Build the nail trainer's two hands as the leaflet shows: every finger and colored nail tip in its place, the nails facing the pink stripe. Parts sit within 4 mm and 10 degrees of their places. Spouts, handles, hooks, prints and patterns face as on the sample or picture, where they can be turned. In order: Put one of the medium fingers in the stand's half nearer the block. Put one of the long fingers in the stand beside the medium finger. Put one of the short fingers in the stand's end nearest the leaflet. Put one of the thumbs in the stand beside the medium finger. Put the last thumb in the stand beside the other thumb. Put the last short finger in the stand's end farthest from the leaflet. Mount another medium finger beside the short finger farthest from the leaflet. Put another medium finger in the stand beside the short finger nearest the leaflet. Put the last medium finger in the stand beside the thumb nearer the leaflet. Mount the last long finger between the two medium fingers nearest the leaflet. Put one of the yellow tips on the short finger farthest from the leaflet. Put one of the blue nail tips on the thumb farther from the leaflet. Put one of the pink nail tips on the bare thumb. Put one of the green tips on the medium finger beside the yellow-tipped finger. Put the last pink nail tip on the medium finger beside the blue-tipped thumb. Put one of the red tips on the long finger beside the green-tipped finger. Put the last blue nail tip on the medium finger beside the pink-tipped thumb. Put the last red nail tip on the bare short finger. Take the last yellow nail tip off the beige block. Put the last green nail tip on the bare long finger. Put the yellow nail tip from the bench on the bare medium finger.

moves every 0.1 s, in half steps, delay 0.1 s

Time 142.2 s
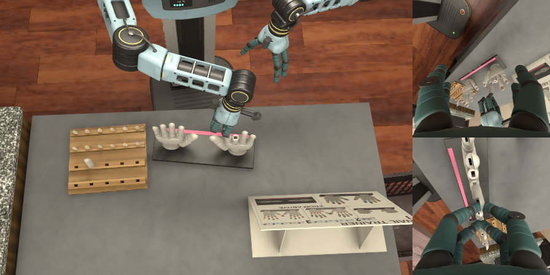C570 R512812374475596488482484403000t518494630i519510630m481504630r481495630e453752404 L545793418481596481571500430112t518566631i519434631m481434631r481566631e615764469

hold
R499512503
R499518503
R501524502
R501528502
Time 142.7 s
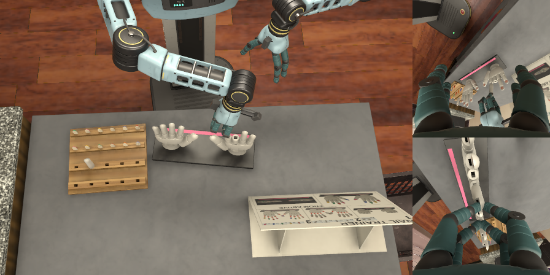C570 R512813374476596488482484403000t518494630i519510630m481504630r481495630e453752404 L545793418481596481571500430112t518566631i519434631m481434631r481566631e615764469

R503532501t500527481i500460469
R503534501
R503538501
R504538503t501524484
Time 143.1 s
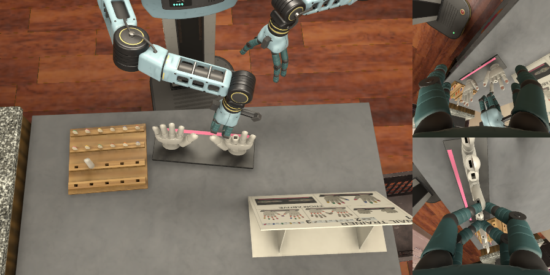C570 R512814374476596488482483403000t518498628i519513631m481504630r481495630e454753404 L545793419482596481571500430112t518566631i519434631m481434631r481566631e615764469

R503534505
Rt501518489i500453466
hold
Rt500513493
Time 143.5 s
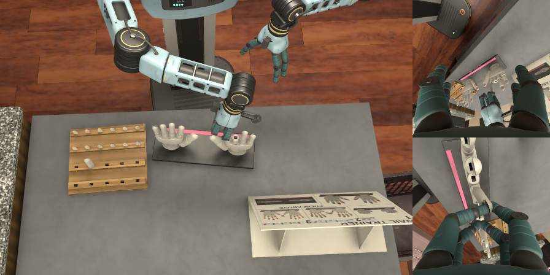C570 R513817374476596487482483403000t518505622i519519633m481504630r481495630e454754404 L545793419482596481571500430112t518566631i519434631m481434631r481566631e615764469

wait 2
R499510503
R497502504
R496496505
R494490506
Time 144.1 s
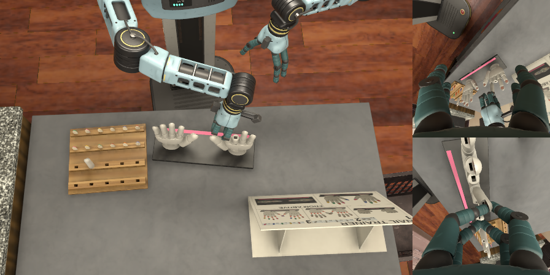C570 R513816374476596488482483403000t518505623i519519633m481504630r481495630e454754404 L545793418482597481571500430112t518566631i519434631m481434631r481566631e615765469

hold
R494492506t500515491
Ri500460468
Rt500514491i500463472m500466473r500534473
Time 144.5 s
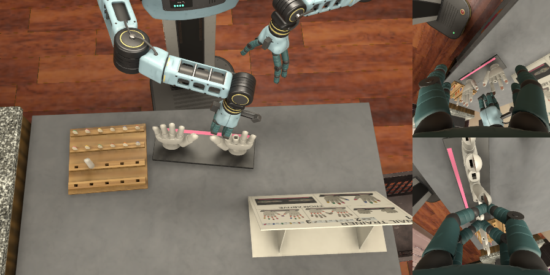C570 R512815374475596489482484403000t518504625i519510631m481504630r481495630e453753404 L545793418481596481571500430112t518566631i519434631m481434631r481566631e615764469

Rt500509495i500469480m500473481r500527481
Rt500508496i500471481m500475483r500525483
Rt500510494i500466477m500471479r500529479
Rt500513492i500463473m500468475r500532475
Rt500515490i500460469m500465471r500535471
Rt500516489i500459467m500464469r500536469
R496496502t500512491i500462471m500468473r500533473
R493490504t500499499i500478486m500484488r500517488
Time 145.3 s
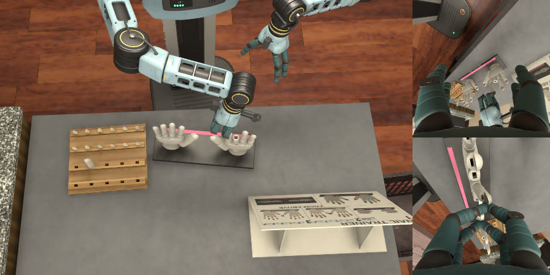C570 R512815374475596489483484403000t518504625i519511632m481504630r481495630e453753404 L545793418481596481571500430112t518566631i519434631m481434631r481566631e615764469

R492484502t500484505i500499498m500506499r500495499
R494480501t500478505i500508500m500514501r500487501
R496482497503500501500t500480505i500509501m500514502r500487502
R501484493506496503500t500490502m500510502r500490502
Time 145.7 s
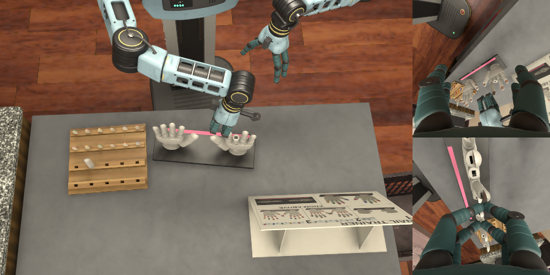C570 R511813374475596489483484403008t518488629i519512631m481511630r481488630e452752404 L545793418481596481571500430112t518566631i519434631m481434631r481566631e615764469

R506486490510494506500i500504500m500504501r500496501
R508488486512492505500t500500501i500501500
R510490485513492507500t500501501r500501500
R509492484515492506500i500499500m500499500
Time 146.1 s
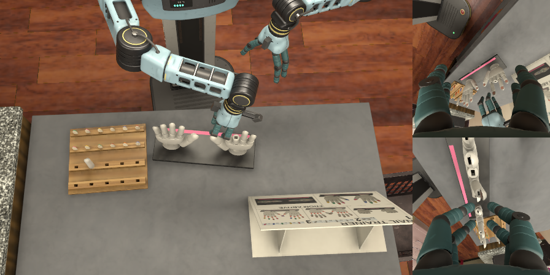C570 R513811372473596493486489402020t518482630i519518632m481518631r481482631e457753405 L545793418481596481571500430112t518566631i519434631m481434631r481566631e615764469

R510494485515492506500
R509496488513492507500t500501500
R507498492509494504500
Rt500501500i500499499m500499500r500501500
